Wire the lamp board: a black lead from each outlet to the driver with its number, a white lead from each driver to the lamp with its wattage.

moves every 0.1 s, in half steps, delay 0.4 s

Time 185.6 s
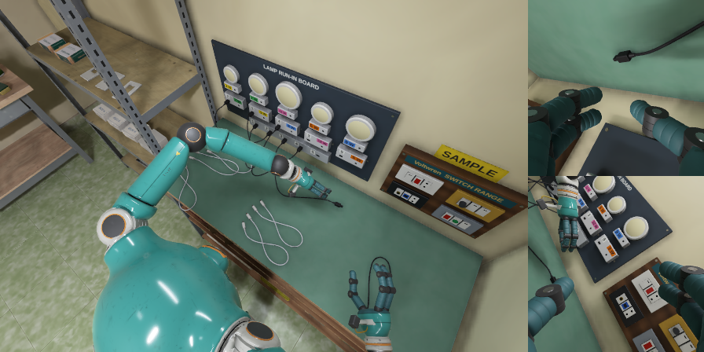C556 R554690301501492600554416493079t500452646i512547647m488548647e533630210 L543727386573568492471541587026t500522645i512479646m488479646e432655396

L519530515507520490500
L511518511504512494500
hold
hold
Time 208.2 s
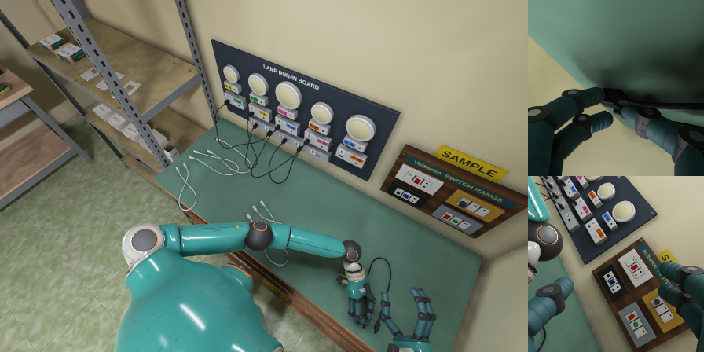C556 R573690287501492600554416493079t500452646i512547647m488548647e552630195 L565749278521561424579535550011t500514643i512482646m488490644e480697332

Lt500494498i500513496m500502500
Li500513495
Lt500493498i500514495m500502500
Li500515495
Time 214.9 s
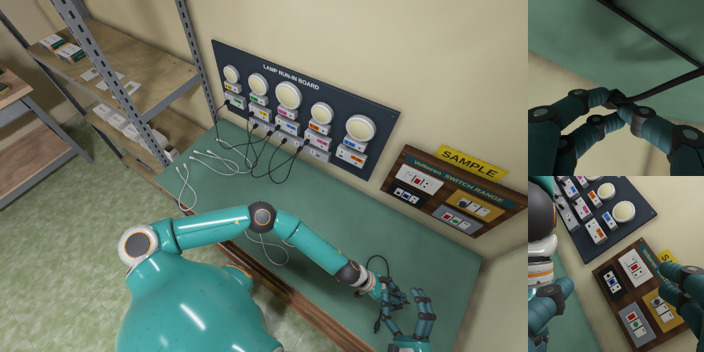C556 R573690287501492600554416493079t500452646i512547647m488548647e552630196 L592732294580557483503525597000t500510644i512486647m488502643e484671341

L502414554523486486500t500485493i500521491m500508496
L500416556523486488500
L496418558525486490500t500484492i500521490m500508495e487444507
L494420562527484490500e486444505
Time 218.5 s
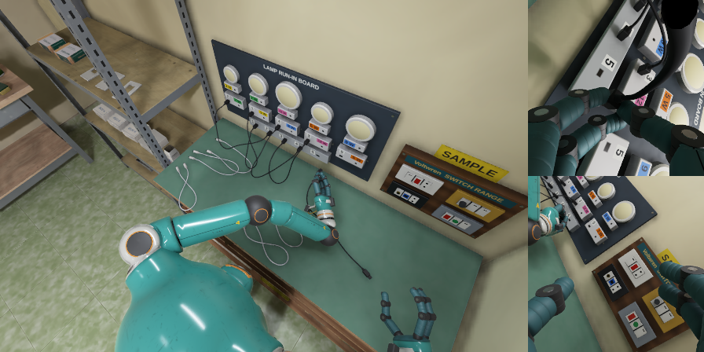C556 R573690287501492600554416493079t500452646i512547647m488548647e552630196 L538719399497486599442420487000t500509644i512487647m488503643e480681346

hold
Lt500485493i500523489m500508496
hold
L498500506498500498500
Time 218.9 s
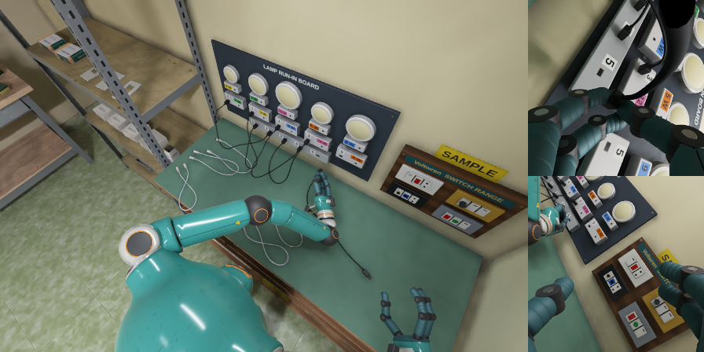C556 R573690287501492600554416493079t500452646i512547647m488548647e552630196 L538719399497486599442420487000t500509644i512487647m488503643e480681346

L488502523494500498500e495480518
L481502543490500497500e490472531
L480502555490500495500
L486502555490502495500
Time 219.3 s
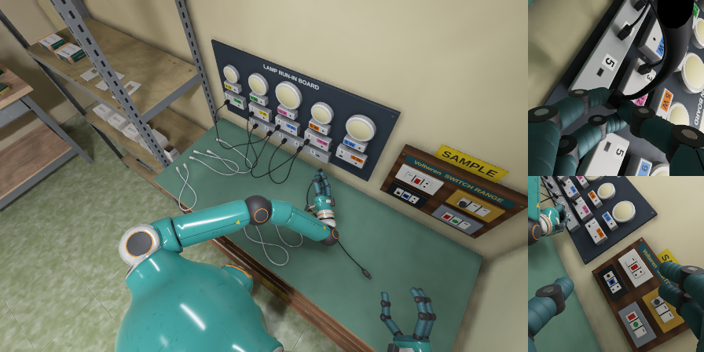C556 R573690287501492600554416493079t500452646i512547647m488548647e552630196 L538719399497486599442420487000t500509644i512487647m488503643e480681347

L493504544492502497500
L500500534
L504500524498500500500
L507500517498500500500
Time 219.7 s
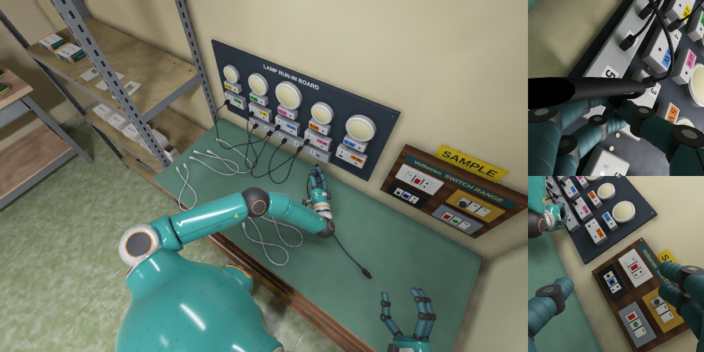C556 R573690287501492600554416493079t500452646i512547647m488548647e552630196 L534720409497493600440421492000t500510644i512487647m488504643e477676354

hold
hold
hold
hold
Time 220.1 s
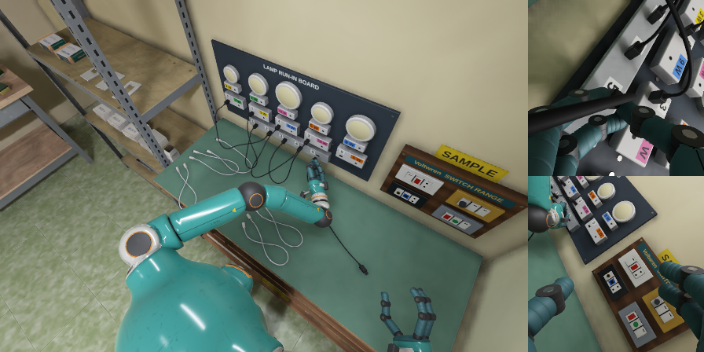C556 R573690287501492600554416493079t500452646i512547647m488548647e552630196 L534720416497496600439421495000t500509644i512487647m488504643e476677356

L502500502
L504500502
L506500504
L508500507
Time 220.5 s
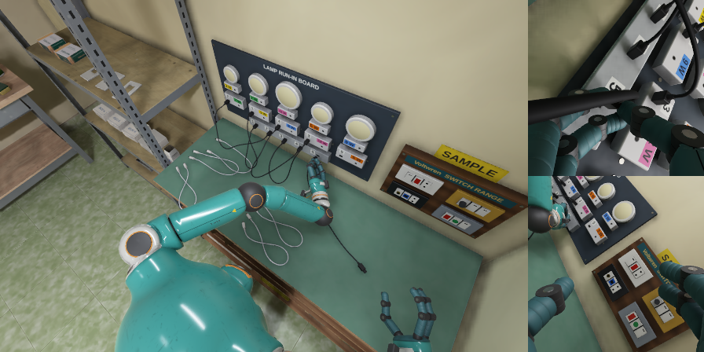C556 R573690287501492600554416493079t500452646i512547647m488548647e552630196 L535720416497496600439421495000t500510644i512487647m488504643e476677356

L507500509
L505500508e494512504
L503500510i500524488
L503498512
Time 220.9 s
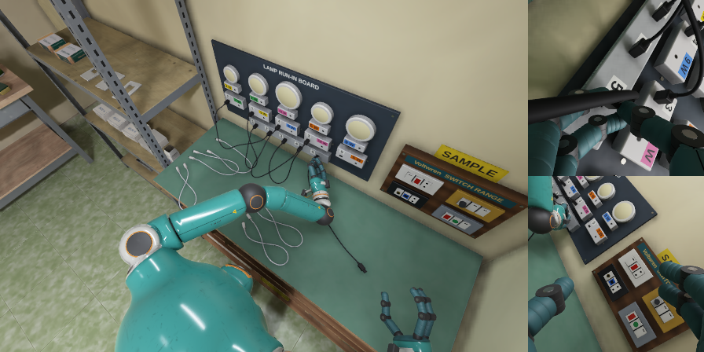C556 R573690287501492600554416493079t500452646i512547647m488548647e552630196 L536720417497496600439421495000t500510644i512487647m488504643e477678355

L505498508500502500500
hold
hold
L501498508
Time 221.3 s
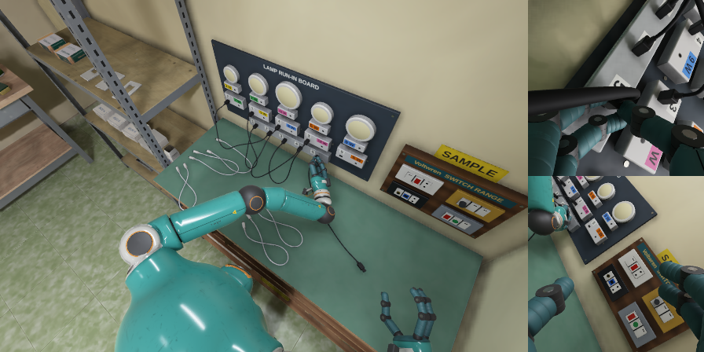C556 R573690287501492600554416493079t500452646i512547647m488548647e552630196 L537720419497496600439421495000t500510644i512487647m488504643e476681355

L503498510
L505498514
L507498515
L507498517
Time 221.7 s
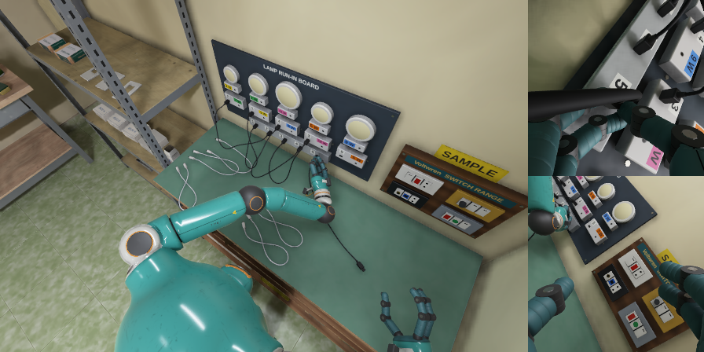C556 R573690287501492600554416493079t500452646i512547647m488548647e552630196 L537720419498497600439421496000t500510644i512487647m488504643e476681355

L505494514
L503494512
L505494516
hold
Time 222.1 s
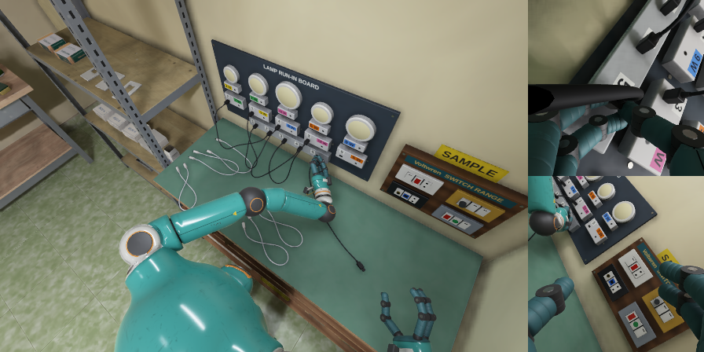C556 R573690287501492600554416493079t500452646i512547647m488548647e552630196 L538720420498497600439421496000t500510644i512489646m488504643e476682354

Lt500481490i500517494
hold
hold
L502498506
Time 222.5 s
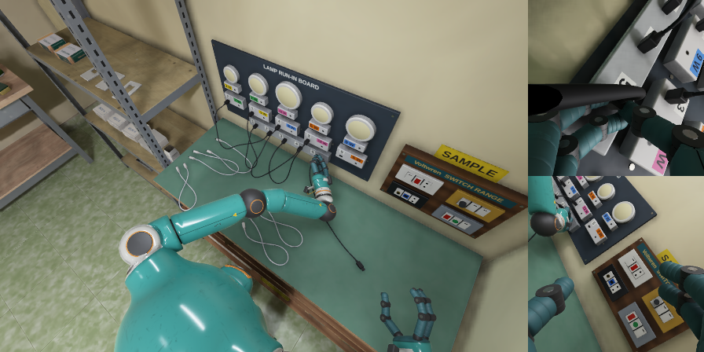C556 R573689287501492600554416493079t500452646i512547647m488548647e552630196 L538720420497497600439421496000t500510644i512488646m488504643e476683354

L498500498t500486493i500514495m500506497
L498500498t500495498i500505498m500502499
Lt500501500i500500499m500499500
Lt500502500i500498500m500498500
Lt500503500i500497500m500497500
Lt500504500i500497500m500496500
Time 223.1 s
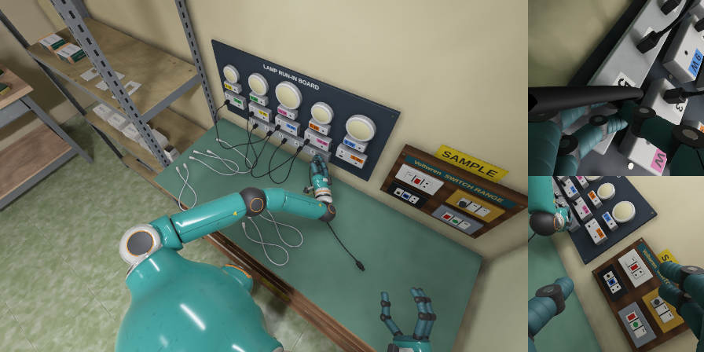C556 R573690287501492600554416493079t500452646i512547647m488548647e552630196 L538720420498497600439421496000t500511644i512488647m488504643e476682355

Lt500506501i500494500m500487502
Lt500504501m500484503
Li500498500m500486503
Lt500501500i500501500m500489502
L500500500t500504500i500499500m500485502
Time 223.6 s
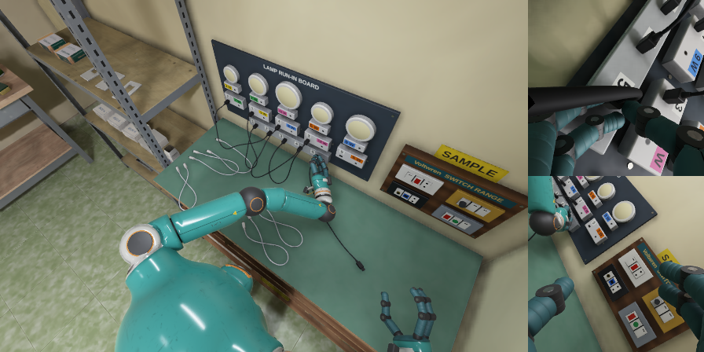C556 R573690287501492600554416493079t500452646i512547647m488548647e552630196 L538720420498496600439421496008t500516645i512483646m488498643e476682355

L501500492t500504500m500484503
L501498482i500498500m500484503
L500492472m500487502
L497484462t500501500
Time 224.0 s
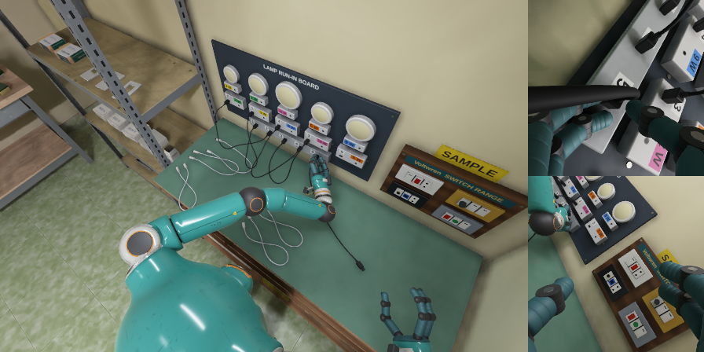C556 R573690287501492600554416493079t500452646i512547647m488548647e552630196 L538720419498496600439421496017t500519645i512481646m488488644e476682355

L491468451m500502500
L488452445m500506500
L486436445m500507499e500428504
L484430447e498424502
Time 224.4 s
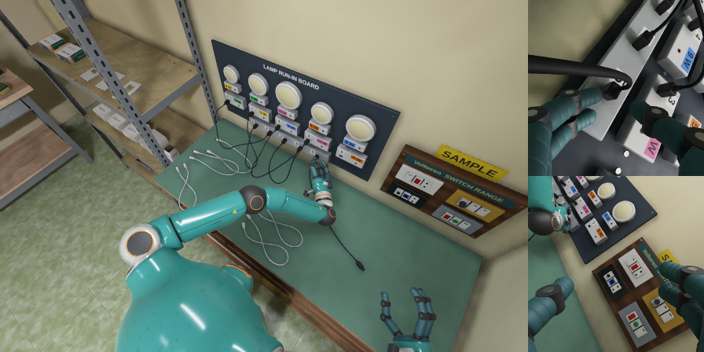C556 R573690287501492600554416493079t500452646i512547647m488548647e552630196 L538718413498496600439421496029t500522645i512479646m488472647e477678355

L483434457m500502500
L486450469
L493470485
L498492496
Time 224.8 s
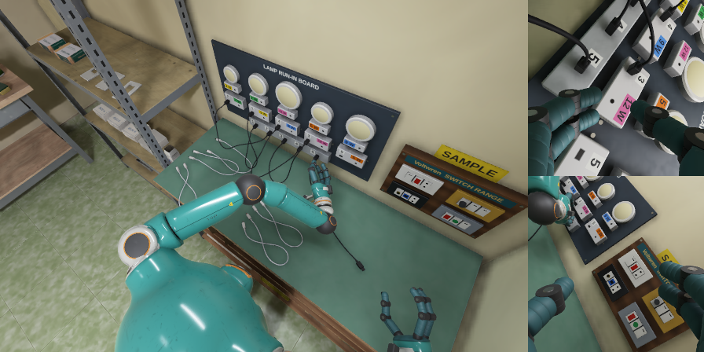C556 R573690287501492600554416493079t500452646i512547647m488548647e552630196 L534705401498496600439421496026t500522645i512479646m488478646e476663357

hold
hold
L493500483498504498500
L488500465496510498500e496472496
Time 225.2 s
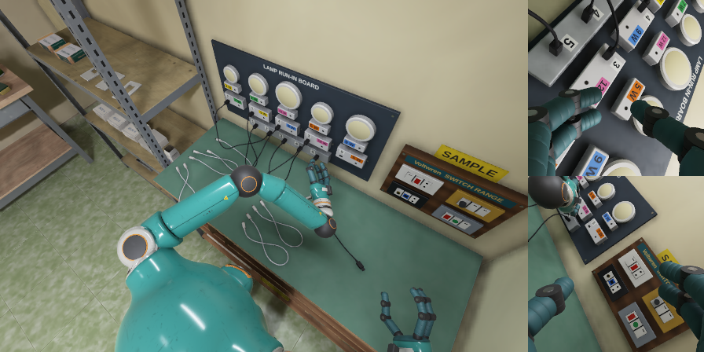C556 R573690287501492600554416493079t500452646i512547647m488548647e552630196 L532698397498496600439421496026t500522645i512479646m488479647e475656357

L497500462492518497500e497458492
L508502464488526497500e490458499
L518508469486530497500
L528502472486532495500
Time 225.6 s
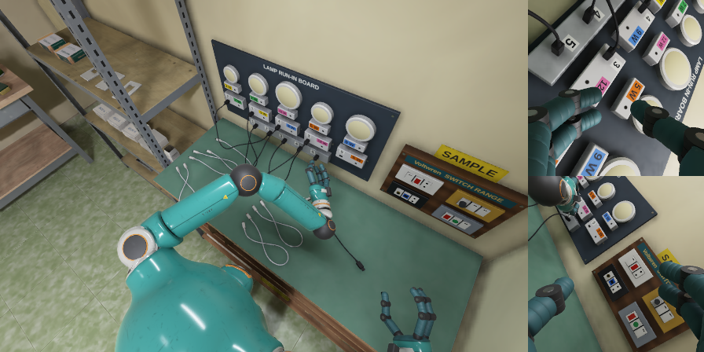C556 R573689287501492600554416493079t500452646i512547647m488548647e552630196 L531698394502498600438421499026t500522645i512479646m488479647e475653357

L532508472484532497500
L536508472484532497500
L536510474484534499500
L536510474484534499500
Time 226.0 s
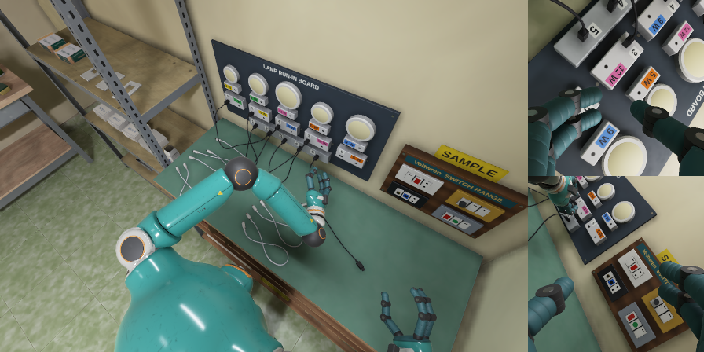C556 R573690287501492600554416493079t500452646i512547647m488548647e552630195 L535699386524507597438424520026t500522645i512479646m488479647e472646358

L534512474484532497500
L534514474484532497500
L532514472482532499500
L530514470482532499500
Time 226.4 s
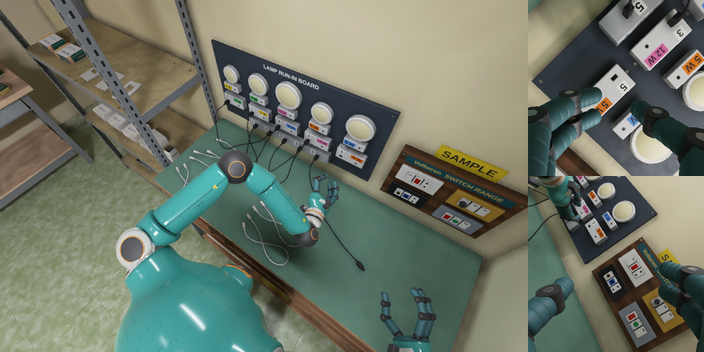C556 R573690287501492600554416493079t500452646i512547647m488548647e552630195 L544701380547518586445429544026t500522645i512479646m488479647e468643362

L530516472482532499500
L528520470480532499500
L526520470478530501500
L524520468478530501500
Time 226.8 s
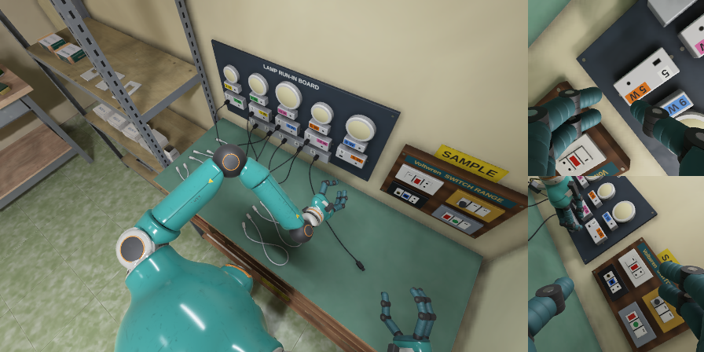C556 R573690287501492600554416493079t500452646i512547647m488548647e552630195 L551705373566527570457437565026t500522645i512479646m488479647e464642366

L522520467478530501500
L518520467478530502500
L518522465478528502500
L516522467478526504500
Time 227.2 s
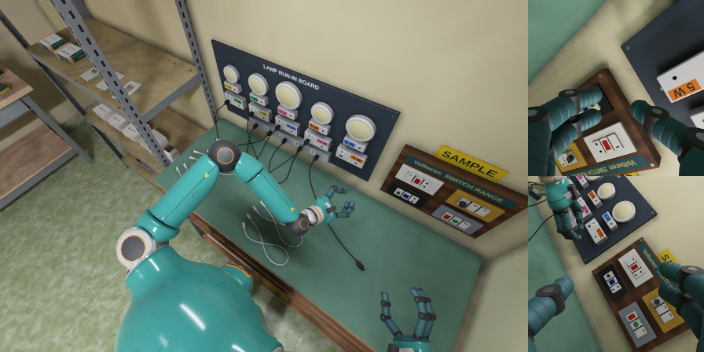C556 R573690287501492600554416493079t500452646i512547647m488548647e552630195 L558709365580537548474449582026t500522645i512479646m488479647e460644372

L514526465476528506500
L513524463474528506500
L511526463475526508500
L509526462475524508500
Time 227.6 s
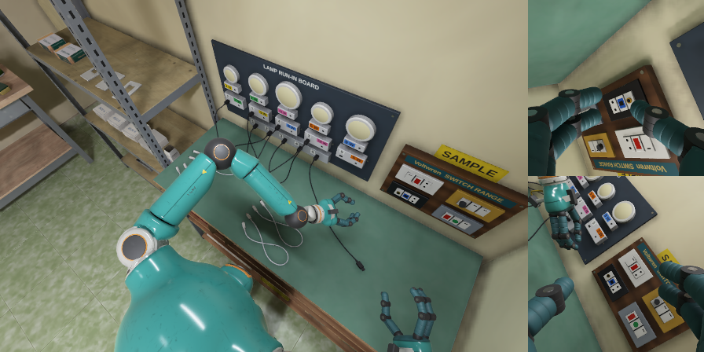C556 R573690287501492600554416493079t500452646i512547647m488548647e552630195 L562714357586545523494464593026t500522645i512479646m488479647e456648376

L507528460475524510500
L505528460475524512500
L505528462475524514500
L503530462475522514500
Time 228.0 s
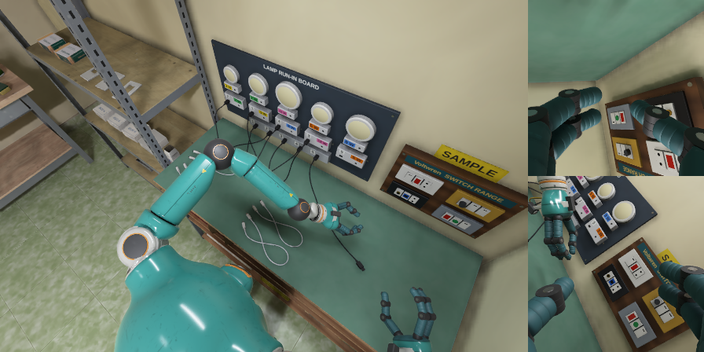C556 R573690287501492600554416493079t500452646i512547647m488548647e552630195 L564720348586551497514483598026t500522645i512479646m488479647e455652378

L501528462477522516500
L498530464477522518500
L498530468479522521500e534508468
L498532472481520521500e534516468
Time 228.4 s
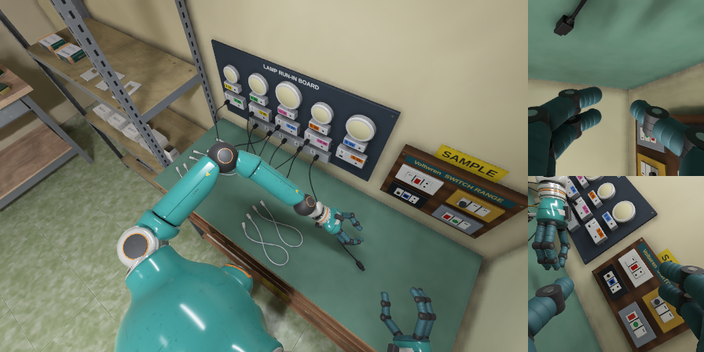C556 R573690287501492600554416493079t500452646i512547647m488548647e552630195 L565726339577557472532504595026t500522645i512479646m488479647e459653375

L495530480485518519500e532518470
L497524486487514513500e526520476
L499514492493508508500e513514487
hold
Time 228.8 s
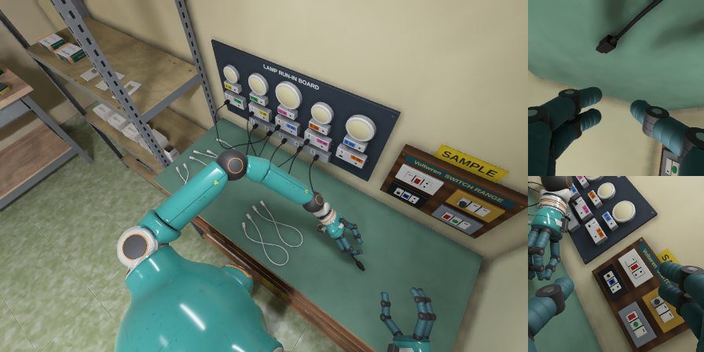C556 R573690287501492600554416493079t500452646i512547647m488548647e552630196 L564733331562561451544525586026t500522645i512479646m488479647e467654368

hold
hold
L511516491500498500500
L519532481m500501500
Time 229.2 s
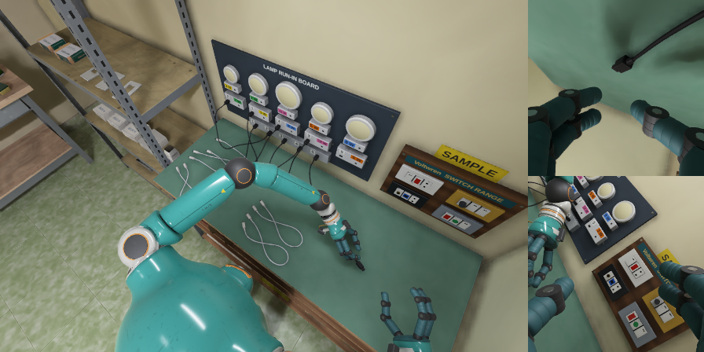C556 R573690287501492600554416493079t500452646i512547647m488548647e552630196 L563737329554562443548533581026t500522645i512479646m488479647e470657365

L522540477500498500500t500496499i500503499m500504499
L519540483t500497500i500503500m500503500
L513536489500498500500t500495499i500504499m500504499
L507530492t500499500i500501500m500501500
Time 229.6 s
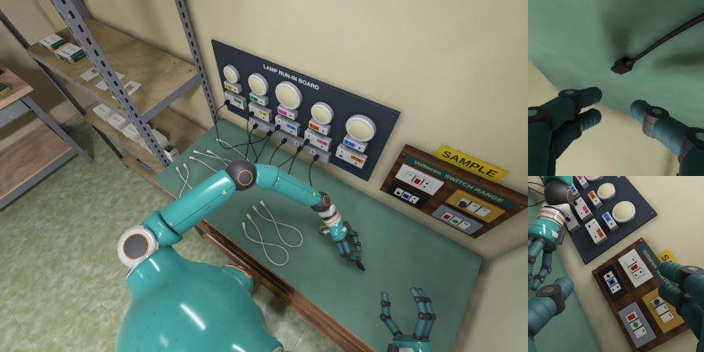C556 R573690287501492600554416493079t500452646i512547647m488548647e552630196 L565740327555562443547533582026t500522645i512479646m488479647e472661363

L502522496t500495499i500503499m500504499
L500514500t500501501i500499501m500499501
L500508502i500499501
hold
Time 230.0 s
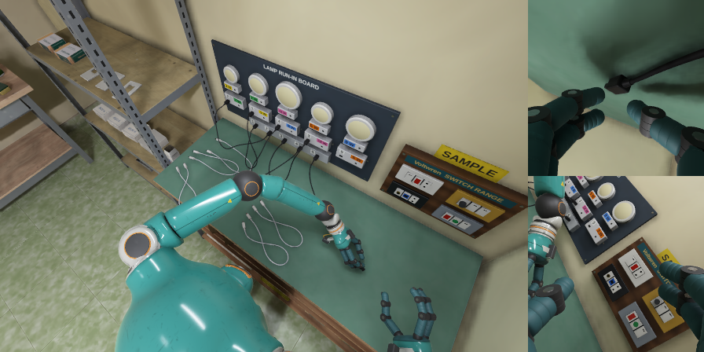C556 R573690287501492600554416493079t500452646i512547647m488548647e552630196 L568748324555562444547533582019t500518645i512482646m488483646e475668360

Lm500499500
Lt500502501
Lt500501501m500501500
L498500502t500497499i500503499m500504499
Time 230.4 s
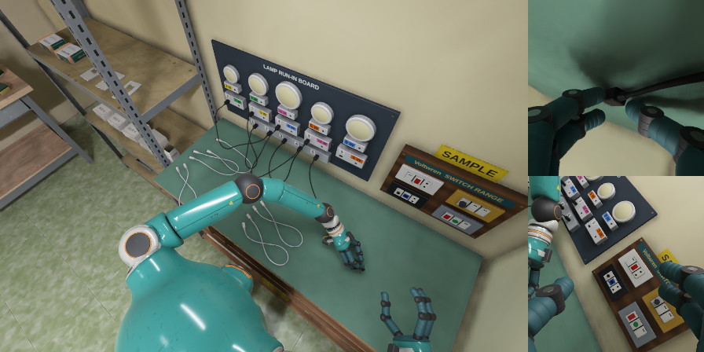C556 R573690287501492600554416493079t500452646i512547647m488548647e552630196 L568750324556561444546533582019t500517645i512482647m488482647e475670359

Lt500494498i500506498m500507498
L498502502t500488496i500510497m500510497
Lt500485494i500512496m500512496
Lt500490496i500510497m500507498
Lt500491496i500513495m500505498
Lt500492497i500515495m500503499
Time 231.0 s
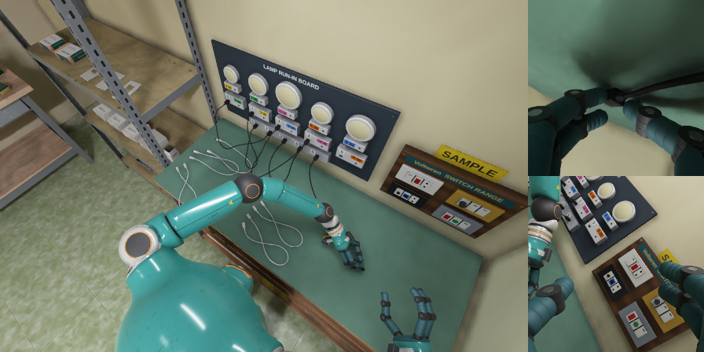C556 R573690287501492600554416493079t500452646i512547647m488548647e552630196 L568750324555562444546533582009t500513644i512485646m488488645e475670360

hold
Li500516494m500502499
Lt500490496m500502500
Li500517494
Li500517493m500502499
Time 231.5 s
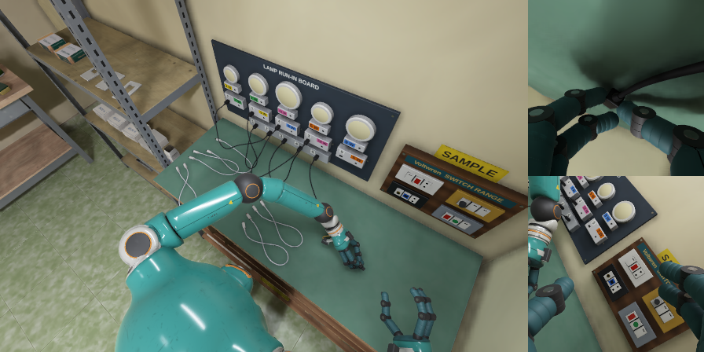C556 R573690287501492600554416493079t500452646i512547647m488548647e552630196 L568750325555562444546533582002t500509643i512484646m488496642e474670360

L500498500t500487494i500520492m500504498
L500490502t500485493i500521491m500505498
L500480504500498500500i500522491m500505498
L499472508498490498500t500485493i500523490m500505498
L497466514496480496500
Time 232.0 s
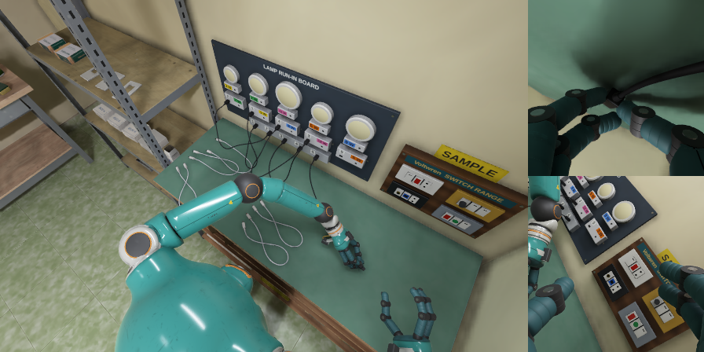C556 R573690287501492600554416493079t500452646i512547647m488548647e552630196 L568750325555562444546533582000t500509643i512484647m488499642e474670360

L495462522496472494500
L494458528496468494500
L494458534496466494500
L494460536494464494500
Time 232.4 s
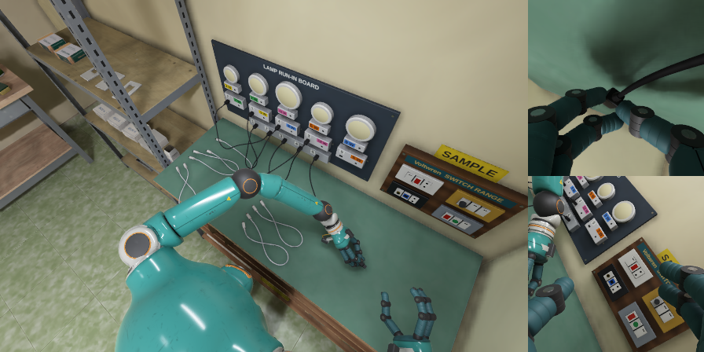C556 R573690287501492600554416493079t500452646i512547647m488548647e552630196 L568744327561560448540533585000t500508644i512484647m488500642e472665364

L491464538494464494500
L491464540496464494500
L491464541498464494500
L489464541498464494500
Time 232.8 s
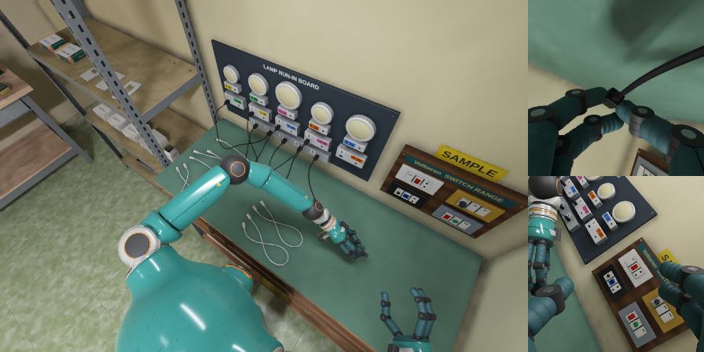C556 R573690287501492600554416493079t500452646i512547647m488548647e552630196 L567735334575556464518535592000t500508644i512484647m488500642e463662374

L489464541496464494500
L489464543498464494500i500524489
L489464543498464494500
L487464543498464494500
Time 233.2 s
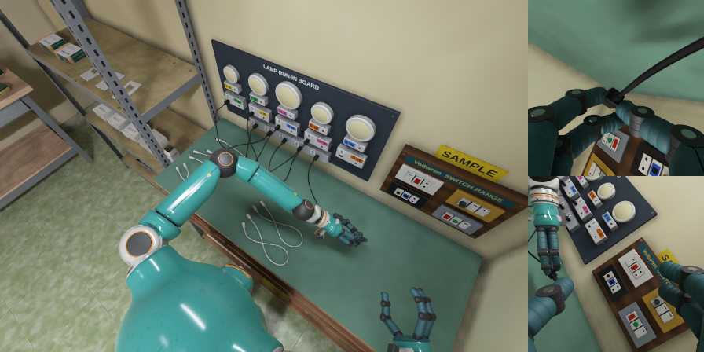C556 R573690287501492600554416493079t500452646i512547647m488548647e552630196 L565727343584552485494536593000t500508644i512484647m488500642e454665381

L485464545498464496500
L485462547498464496500
L483460547498464496500
L481460547498464498500
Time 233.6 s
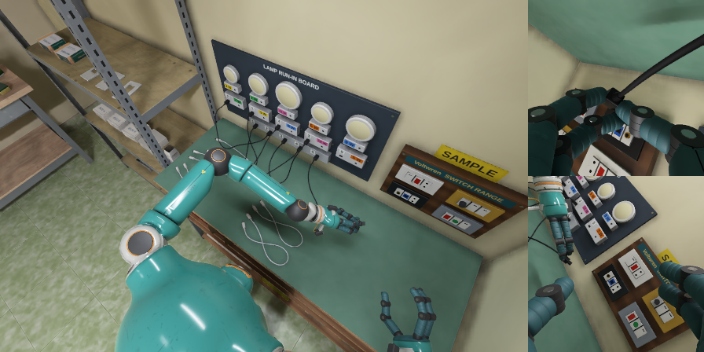C556 R573690287501492600554416493079t500452646i512547647m488548647e552630196 L562719354587548508471538588000t500508644i512484647m488500642e449668385

L479458551498464500500
L478456553498464500500
L474456552496462502500
L470454554494462502500
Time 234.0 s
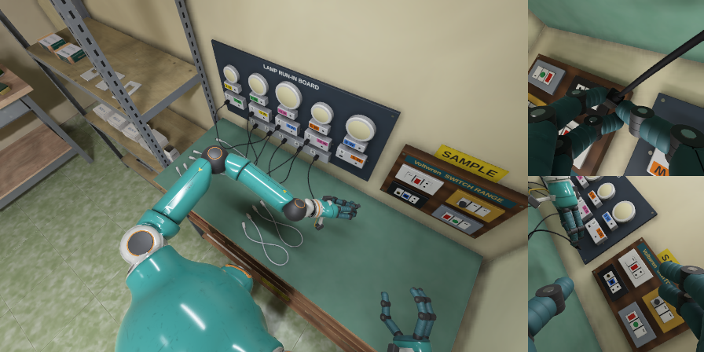C556 R573690287501492600554416493079t500452646i512547647m488548647e552630196 L558710365583546531449541576000t500508644i512484647m488500642e448665385

L468452556492466503500
L464448558490466505500e488460499
L462452558486466505500e484460501
L464456554482470505500
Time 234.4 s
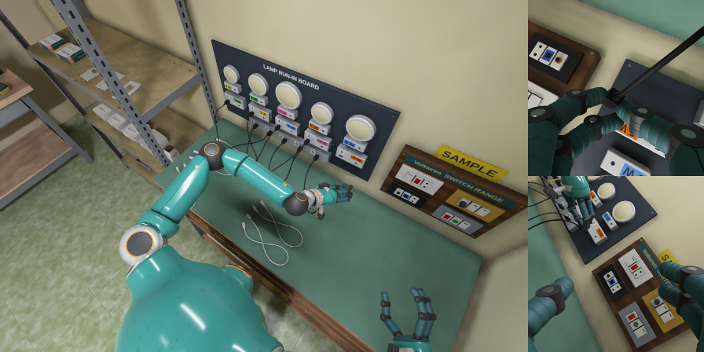C556 R573690287501492600554416493079t500452646i512547647m488548647e552630196 L552700377571548551430542557000t500508644i512484647m488500642e447660385

L475478548482476505500
L491486538486482501500t500486493i500525488
L499498522492490501500
hold
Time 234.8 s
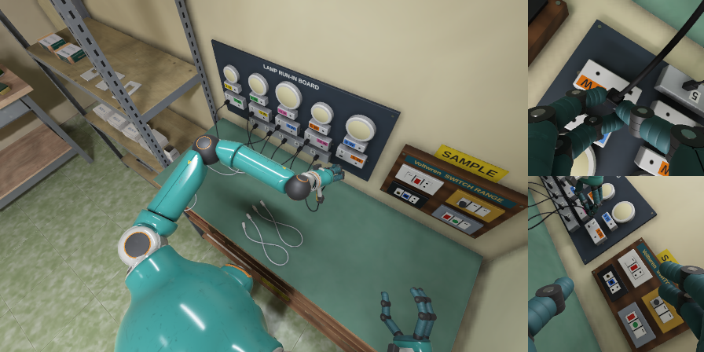C556 R573690287501492600554416493079t500452646i512547647m488548647e552630196 L544690390555557561417544534000t500508644i512484647m488500642e444652386

hold
L500500500
hold
hold
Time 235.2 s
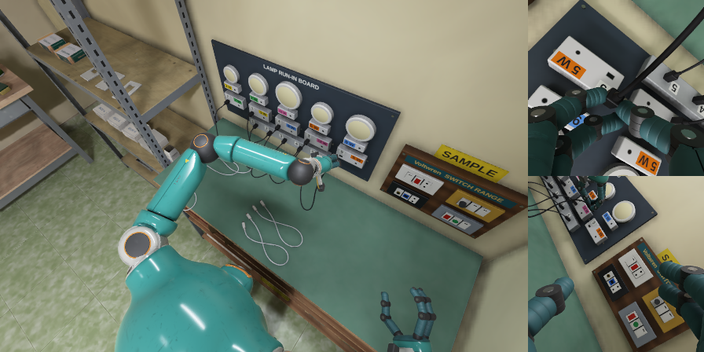C556 R573690287501492600554416493079t500452646i512547647m488548647e552630196 L543689395549562561414545523000t500509644i512485647m488501642e444652386

hold
hold
hold
hold
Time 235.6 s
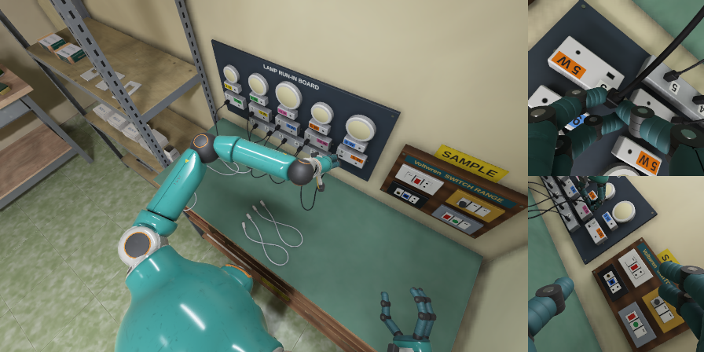C556 R573690287501492600554416493079t500452646i512547647m488548647e552630196 L543689395549562561414545524000t500509644i512485647m488501642e444652386

L507522509498500500500
L517542519
L520550523496502502500
L522544526
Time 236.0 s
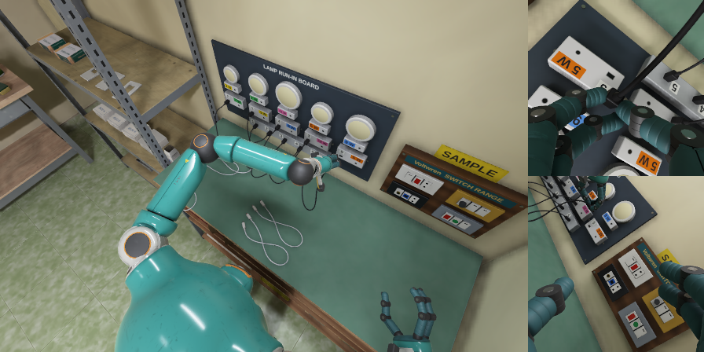C556 R573690287501492600554416493079t500452646i512547647m488548647e552630196 L543689395549562561414545524000t500509644i512485647m488501642e444652386

L520534525498502500500t500487494i500526487
L517522521
L513510517
L511506513498500500500
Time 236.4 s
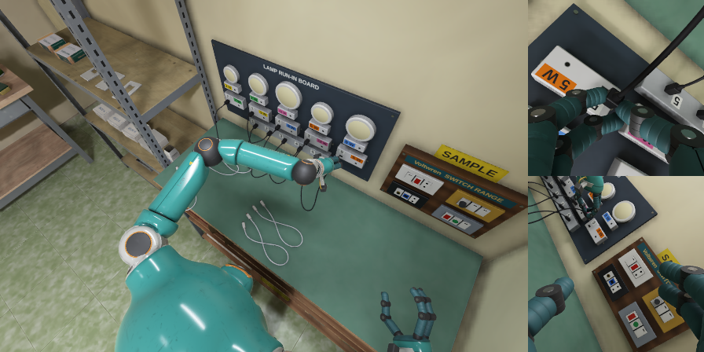C556 R573690287501492600554416493079t500452646i512547647m488548647e552630196 L547698400549564559414545523000t500509644i512485647m488501642e446658385

hold
L502500502
hold
hold
